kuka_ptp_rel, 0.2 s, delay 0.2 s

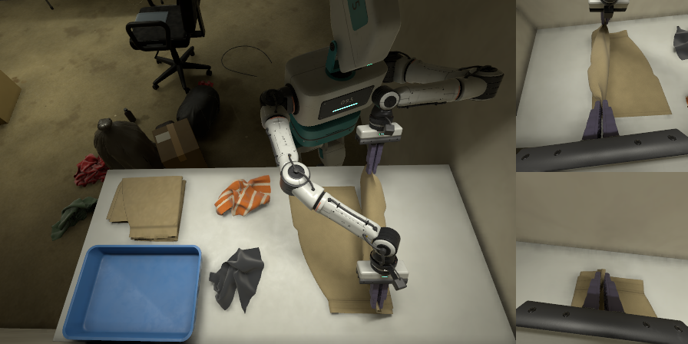R joints 92 13 -93 47 68 -67 61, 753 -178 921, 52 -12 -84, -36 -93 -9, 9. L joints 113 20 -84 124 -91 88 -91, 374 0 1029, 43 -13 -89, -29 -96 0, 5. Torso joints 311. Base. Camera 676 -492 1869, -46 12 -88, 35 93 -5

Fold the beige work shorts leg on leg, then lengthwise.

R: PTP_REL {A1 -1.16, A2 4.24, A3 0.63, A4 4.57, A5 -0.50, A6 2.07, A7 1.35}
R: GRIP(7.1)
L: PTP_REL {A1 -0.34, A2 -3.95, A3 -0.17, A4 -2.74, A5 0.41, A6 -0.20, A7 0.13}
L: GRIP(6.7)
